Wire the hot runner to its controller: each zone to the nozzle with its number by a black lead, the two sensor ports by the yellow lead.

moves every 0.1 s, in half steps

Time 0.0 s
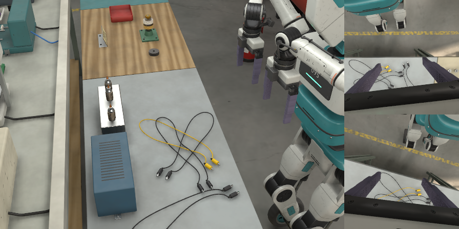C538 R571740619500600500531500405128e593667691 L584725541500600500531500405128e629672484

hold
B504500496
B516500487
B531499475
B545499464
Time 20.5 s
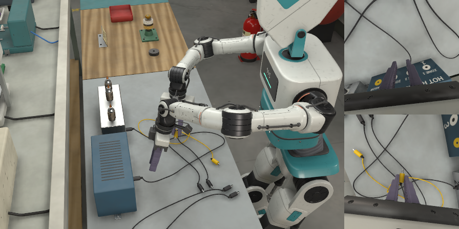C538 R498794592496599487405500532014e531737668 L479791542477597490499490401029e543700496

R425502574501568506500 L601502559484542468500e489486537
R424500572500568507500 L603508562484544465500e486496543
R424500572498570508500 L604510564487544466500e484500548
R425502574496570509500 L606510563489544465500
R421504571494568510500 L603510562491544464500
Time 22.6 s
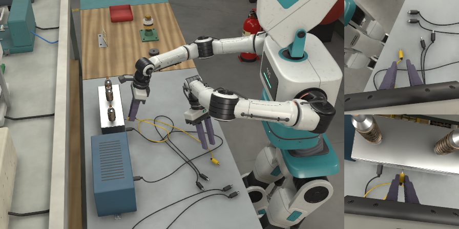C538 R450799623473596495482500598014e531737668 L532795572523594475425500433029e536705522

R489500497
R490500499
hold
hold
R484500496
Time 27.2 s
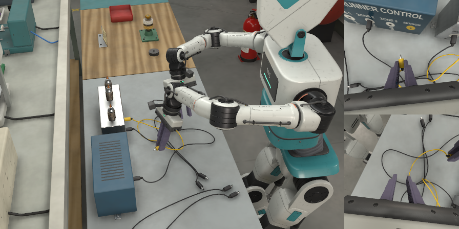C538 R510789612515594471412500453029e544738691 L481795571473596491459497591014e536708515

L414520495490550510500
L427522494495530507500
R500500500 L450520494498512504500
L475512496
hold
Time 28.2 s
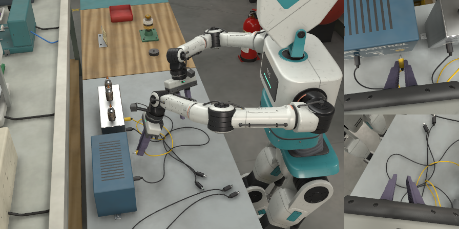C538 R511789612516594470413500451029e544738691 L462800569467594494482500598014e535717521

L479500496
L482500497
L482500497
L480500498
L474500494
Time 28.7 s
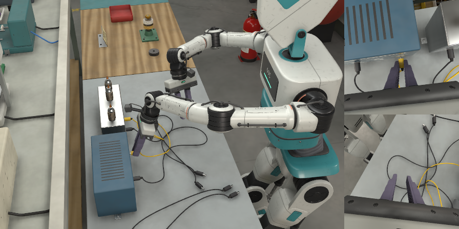C538 R511788612516594470413500451029e544738691 L457800569467594494483500599014e535719525

L472500496
L468500493
L474500494
L476500495
L489500497e499486487
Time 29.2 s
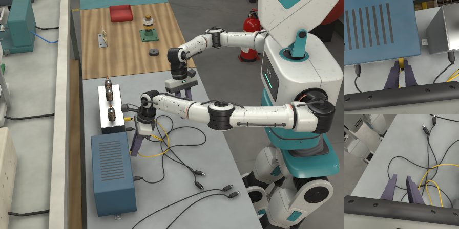C538 R511788612516594470413499451029e544738691 L456800568469595494483501598014e535721528

L500500500
L503500501
hold
hold
L498498501500500500515
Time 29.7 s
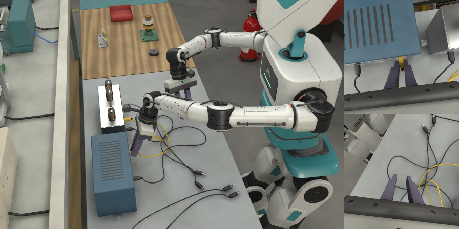C538 R511789612516594470413500451029e544738691 L456800568466594494483500599014e535719525

L496498500
hold
L497500499
hold
R500500496 L500498500
R501502478500494500500 L509482499
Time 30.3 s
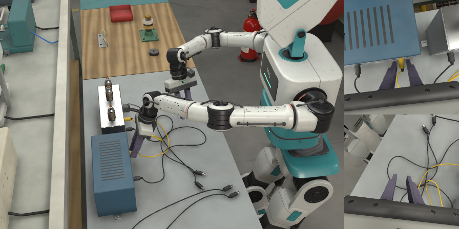C538 R511789611516594470413500451029e544738691 L455799569466594494483500599029e535719526

R503506457500488500500 L519462496
R506508427501480502500 L523444473
R508510403503474501500 L524436446
R508510387503472501500 L520438423e517452421
R508512382500470500500 L517446409e525458416
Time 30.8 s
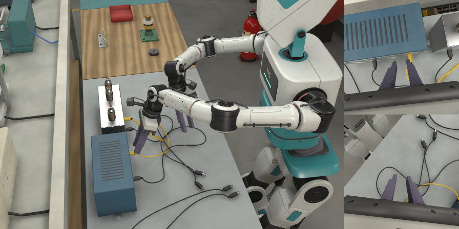C538 R512791590522594476424501435029e533740672 L461785558466594494483500599029e537708511

R509512384498470501500 L513450400e530468416
R509512384498470501500 L511452396e534472420
R507512389498470501500 L510454397
R507510396498474501500 L509460404
R505508421498480501500 L506468427
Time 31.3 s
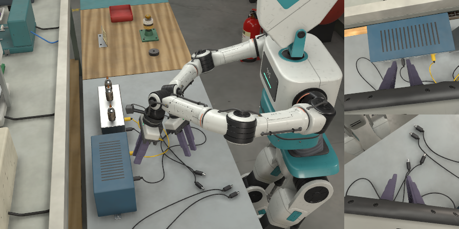C538 R514794560529594482445501416029e528738639 L463773531466594494483500599029e546701489

R504506447498486501500 L504478451
R499504475 L503490477
L500498493
R498500501
hold
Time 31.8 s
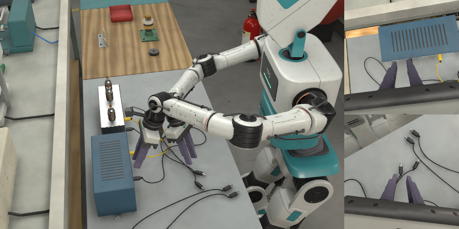C538 R514795553529594484451500413029e529737630 L464769524466594494483500599029e548701485

R502502499
R512518497499492498500
R523536496499484498500
R530550492500480500500
R532558491500480500500
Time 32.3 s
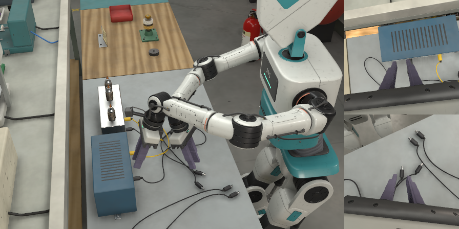C538 R518802551531594486459500409029e530740628 L464770524466594494483500599029e548701485

R520552495500488500500
R509536499500496500470
R502518499498498501500
hold
hold
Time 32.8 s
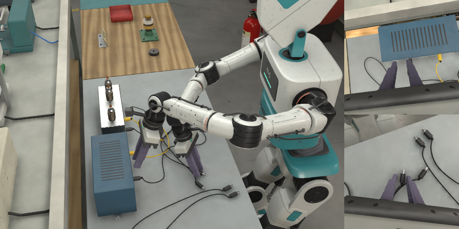C538 R521809551532594487465499406023e532744627 L464769525466594494483500599029e548701485

R501504502
hold
R502500503
R502482503
R499458505502502499500 L503500501502498499500
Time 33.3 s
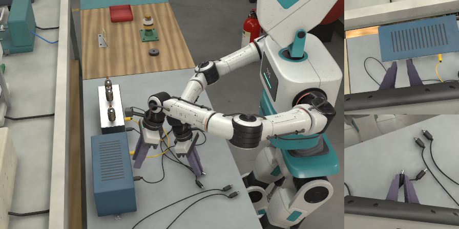C538 R521808551532594487465499406014e531744628 L464770524466594494483500599029e548701485

R487436517505514501500 L512506505503486498500
R476430535509528504500 L527512510506470494500e499492505
R461450557515544505500 L541520515508452491500e496494509
R451474575517558506500 L552526518512440488500e494496510
R445490581517566509500e493498571 L556530521511434487500e494498513
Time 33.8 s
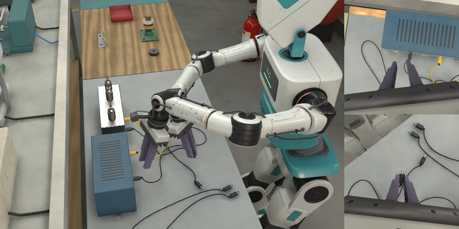C538 R514795563524596488437506422014e528736639 L472774527475596491451496587029e547700487

R445496581515566510500 L558528520507432489500e489498518
R446500582514566508500 L559530521506430490500
R444500583512566509500 L559528521504430491500
R445500581510568510500 L558530520499430491500
R445500581507568512500 L558530520498430492500e489502520
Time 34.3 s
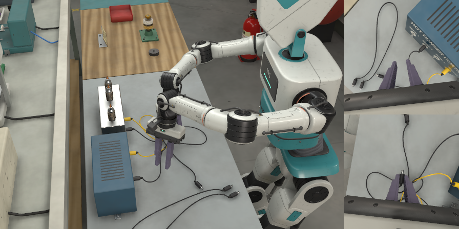C538 R499794585508599490403505476014e528736658 L488782532492598484408499539029e545700491

R445500581504568511500 L559530521496430493500e488500523
R446500582503568510500 L558526520494430494500e488502523
R446500582502566511500 L558528520490432494500
R445500581498566513500 L558528520488432495500
R445500581495568512500 L559530521486432496500
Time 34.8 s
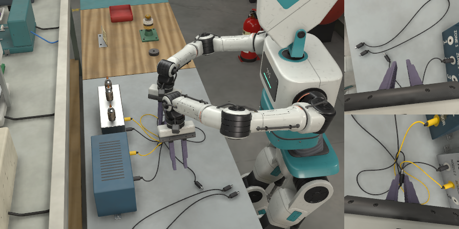C538 R484794608491599491408495538014e533736675 L504789538510597477403504476029e542702497

R445500581493568511500 L555528519485436497500e489508525
R446500582491566512500 L543522514487448498500e491504521
R444502583489566513500 L529514511490464499500
R441502581489566513500 L516508507496480500500
R436506577486564513500
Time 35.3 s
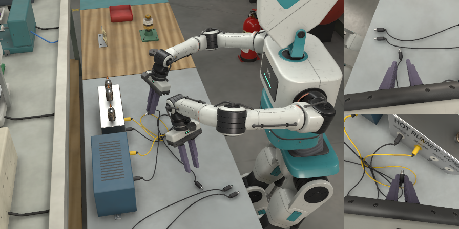C538 R469794630475597493450493586014e540737687 L514795541521594473421500438029e540703502

R430514566485556511500 L500500500500500500500
R426520552487546510500
R437522527492528507500
R454520504
R475512496
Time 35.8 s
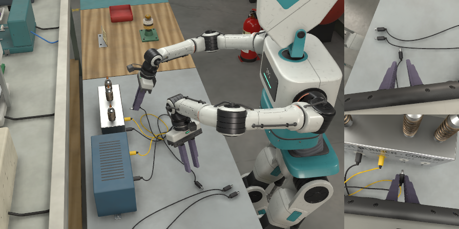C538 R453799641467594494482500598014e539739685 L514795541521594473421500438029e540703502

R492502498501500502500
hold
hold
R486502496
R474502494
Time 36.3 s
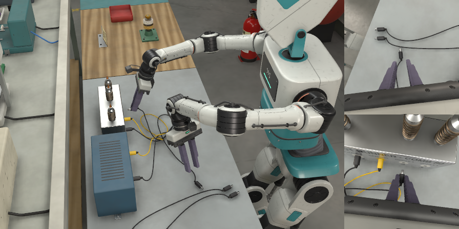C538 R451800641466594494482500598014e538739683 L514795541521594473421500438029e540703502

R474500494
R479500496
R480498498
R481498495
R479500496
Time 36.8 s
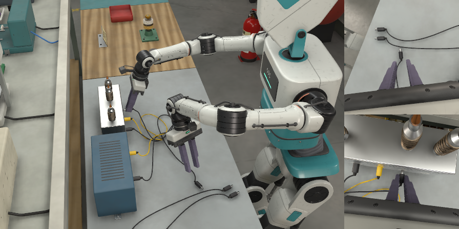C538 R445799640467594494482500598014e535738677 L515795541521594473421500438029e540703502

R472502496
R464502493
R458504492
R476504495
R479504496
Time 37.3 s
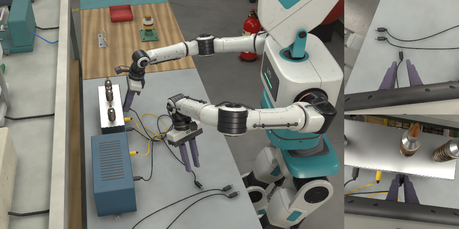C538 R443799639469595495483500598014e532737671 L515794541521594473421499438029e540703502

R490504499
R503504501
R505504501
hold
hold
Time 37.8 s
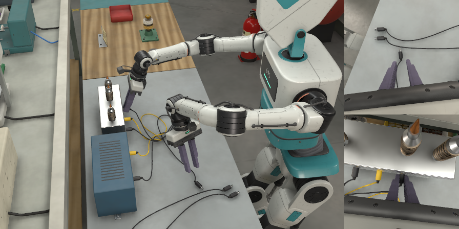C538 R443799639466594494482500598014e534738675 L514795541521594473421500438029e540703502

R499502498499498498515 L510518490500502500500
R496502498 L520538479500504500500
L523554473500504500500
L520560475499504498500
R498502501 L514552485
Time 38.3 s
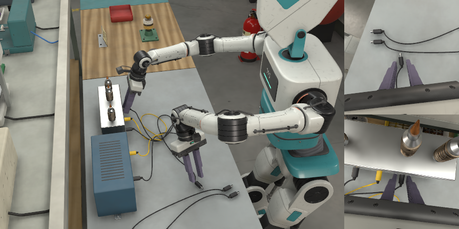C538 R442800639466594494482500598029e534738674 L519805536521594472420500440029e540708498

L508536493500502500471
L502518499e498506504
Le499496503
hold
hold
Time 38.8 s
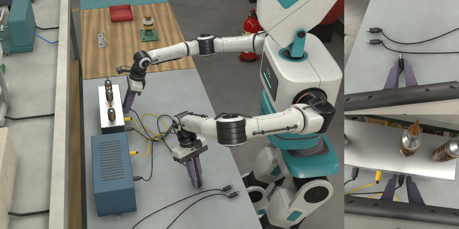C538 R442800639466594493482500598029e534738674 L520810535520594472419500441014e540710498

hold
R502496499 L499496498
R511480503 L499476498
R525462507 L498452501502504499500
R547448510 L488436507507518500500
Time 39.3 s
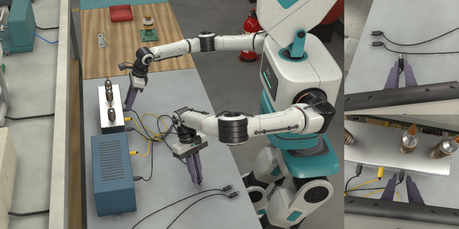C538 R446794640466594494482500598029e535737678 L519803535520594473417501444014e541708497

R570444513 L473434513510536501500
R586450517 L460452519513554502500e505474501
R592460518 L452476521514566501500e502486503
R576472516 L448490521514570501500e499498503
R554482510 L448498521511570503500e498504501
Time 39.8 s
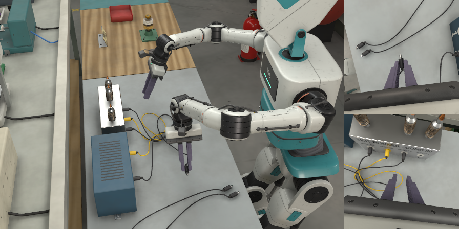C538 R467783644465594494482500598029e546734695 L507794541505597478400504496014e542702496

R528494504 L449500523508570507500e498506501
R508500502 L447500524507572508500e498504504
L449500523504572507500e498504504
R500500500 L449500523502570508500e498504504
L449500523501570509500e498504504
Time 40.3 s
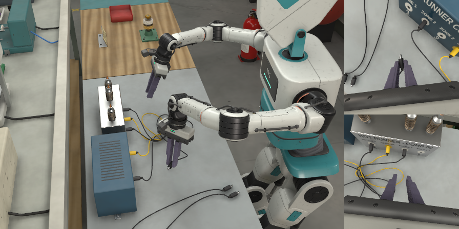C538 R469782644466594494482500598029e548733697 L493794547486598485419498559014e541704497

L448500521496572509500
L445502521493572511500
L440506521491570512500
L429512518491566512500
L424518512490558510500e490516522
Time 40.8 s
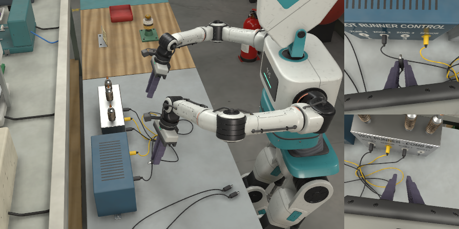C538 R469782644466594494482500598029e548733697 L476796553470595493471498596014e540707500

L434522501493536508500
L450520497496516505500
L474514494
hold
L500500500
